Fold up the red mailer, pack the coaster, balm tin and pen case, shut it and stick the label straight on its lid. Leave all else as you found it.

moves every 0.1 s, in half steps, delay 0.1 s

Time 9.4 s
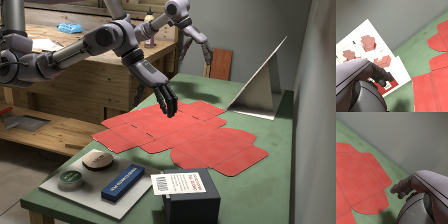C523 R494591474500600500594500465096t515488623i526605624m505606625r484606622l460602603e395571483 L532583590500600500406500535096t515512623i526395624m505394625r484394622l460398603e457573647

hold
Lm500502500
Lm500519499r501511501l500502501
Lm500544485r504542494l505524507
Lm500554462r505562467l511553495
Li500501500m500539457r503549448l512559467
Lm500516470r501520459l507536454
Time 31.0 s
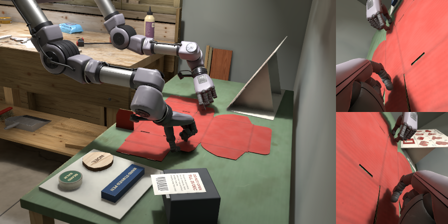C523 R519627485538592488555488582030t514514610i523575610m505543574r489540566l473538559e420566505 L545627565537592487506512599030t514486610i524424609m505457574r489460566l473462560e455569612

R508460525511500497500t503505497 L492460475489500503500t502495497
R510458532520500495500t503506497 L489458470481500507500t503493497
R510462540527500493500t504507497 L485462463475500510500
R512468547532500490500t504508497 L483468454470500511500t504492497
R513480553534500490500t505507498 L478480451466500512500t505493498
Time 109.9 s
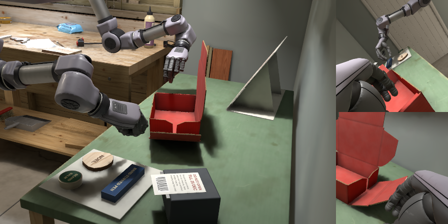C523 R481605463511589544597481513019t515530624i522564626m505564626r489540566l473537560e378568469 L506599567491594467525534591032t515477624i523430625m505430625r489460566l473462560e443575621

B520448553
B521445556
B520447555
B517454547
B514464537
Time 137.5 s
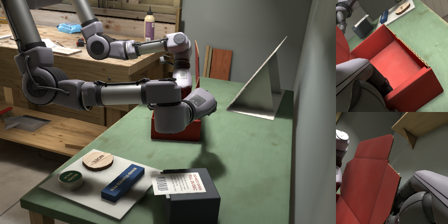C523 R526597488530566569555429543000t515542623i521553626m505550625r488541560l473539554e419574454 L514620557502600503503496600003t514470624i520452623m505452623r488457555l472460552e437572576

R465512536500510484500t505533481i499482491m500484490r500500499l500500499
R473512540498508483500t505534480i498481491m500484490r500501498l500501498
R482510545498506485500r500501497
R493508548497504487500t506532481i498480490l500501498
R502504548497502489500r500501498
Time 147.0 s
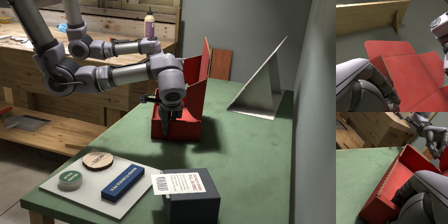C523 R503620500501600507503493600003t514531624i521549623m505549624r488544555l472540551e426576486 L518597560541561432456578543000t514458623i521446625m505446625r488458558l473461553e408579612

R487518501507502506500t500502500i500499500m500499500 L451490528505506503500t505468482i499517492m500516491r500500501l500499500
R488510499511500505500t500499500i500501500m500501500 L459492522509510505500t505472483i499515492m500513492l500500499
R490502497512500503500 L468494518517516507500t503492494i500502497m500500497r500501502l500501502
R493494494512500503500t501501499i500501500m500501500 L476496514523522508500t501517501i501485501m500486501r500501505l500501504
R499486496512500501500i500501500m500501500 L482496514525524509500t500528503i501484501m500482502r500501506l500501505
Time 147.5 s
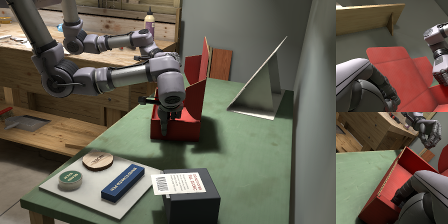C523 R501620500500599513503487599008t513528625i521551624m505551624r488544555l472540551e426576482 L507594566531569435456572554000t514452620i521445624m505446623r489459561l473462555e404577621

R502466494515502500500t501498499i500505500m500504500 L482496514525524509500i501484502m500484503l500501504
R496436493518502501500t501496500i501512501m500512501r500498504l500499504 L480498513525522509500t499514502
R489422487521502499500t501494500i502516501m500514501r500499505l501498505 L480498513525522509500t500504501l500500501
R485430477525504500500t500498500i501511501m500511500r500499505l501498505 L480498511526524511500t501500501i500499500
R483448471526508503500t500502500i500503500m500504500r500499505l500499504 L480498511524524511500i500501500
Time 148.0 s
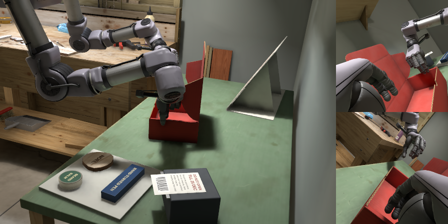C523 R501607498500597526504474596023t515524624i522563625m505562625r488542559l473538554e425576474 L501594570514583446465555575036t514479623i523428626m505429626r489460566l473463560e409575624

R480460457519518507500t500499500i500502500m500504500r500499505l500500503 L480498511525524509500m500501500
R478470451510528509500t500495500i501506500m500507500r500499504 L483500510521518508500t500499500
R475474446505534512500t500491500i501509500m500510500l500500501
R481480456504530509500t500490500i501511500m500511500 L498502501504502501500t500499500i500501499
R490490477503516505500t500489500i501511500m500511500
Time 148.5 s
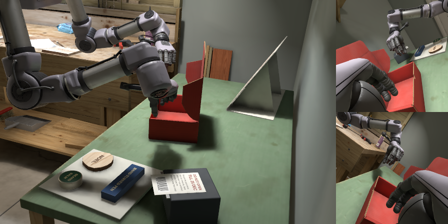C523 R495595486502592538527463589041t515518624i523574625m505574625r489540566l473538559e411575450 L497594573500592461475538589034t515478624i523429626m505429626r489460566l473462560e415575622

Rt500489500i501511500m500511500
Rt500489500i501510500m500511500
Rt500489500i501510500m500511500
Rt500489500i501511500m500510500
Rt500489500i501510501m500510500
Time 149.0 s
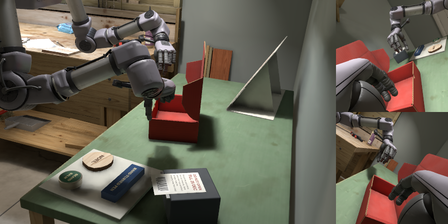C523 R494595485502592539531462587077t515501624i525592625m505592625r489540566l473537559e410574449 L497594573501592461475537589033t515477624i523430625m505429626r489460566l473462560e415575622

R504498501t500489499i501510500m500510500
R506498502i501508499m500509500
hold
hold
hold
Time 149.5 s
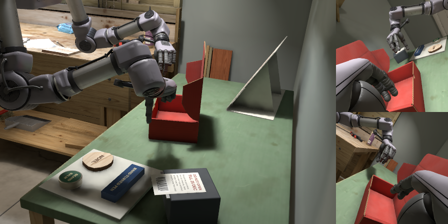C523 R495594485502592539531462587096t515488623i526606624m505606625r489540566l473537559e410574449 L497594573501592461475537589033t515477624i523430625m505429626r489460566l473462560e415575622

B499502500
B495510498
B489522495
B482535492
B477545491
B474551490
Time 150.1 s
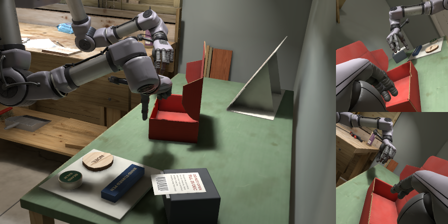C523 R490594492503592539532462587096t515488623i526606624m505606625r489540566l473537559e405574458 L494594580500592461476538590033t515477624i523430625m505429626r489460566l473462560e412576630

B473554488
B475552489
B477547490
B481537492
B487526494
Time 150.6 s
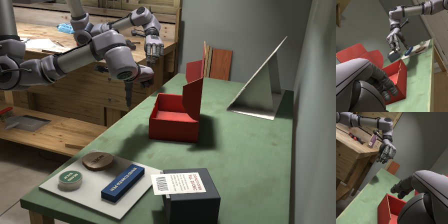C523 R477595517504592539535462586096t515488623i526606624m505606625r489540566l473537559e391574485 L483594605499592462480537591033t515477624i523430625m505429626r489460566l473462560e404575657

B494513497
hold
hold
hold
R499500502
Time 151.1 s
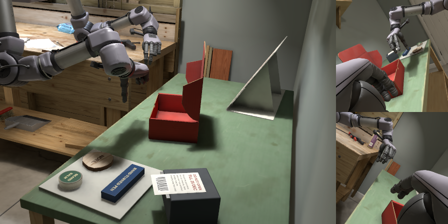C523 R474594523505592539536462585096t515488623i526606624m505606625r489540566l473537559e387574492 L481594610498592461481538591033t515477624i523430625m505429626r489460566l473462560e403575664

hold
hold
R490502460489502501500
R477504422476504504500
R472506402472504505500
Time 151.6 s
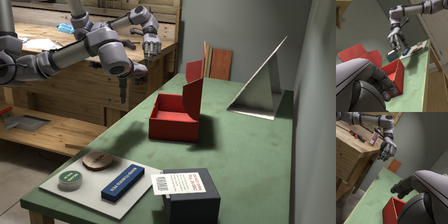C523 R471595514504595531538470588096t515488623i526606624m505606625r489540566l473537559e385572486 L481594611498592461481538591033t515477624i523430625m505429626r489460566l473462560e403575664

R474506404472504505500
R475506408472504503500
R473506408472506503500
R473508408476504504500
R475512408478504504500
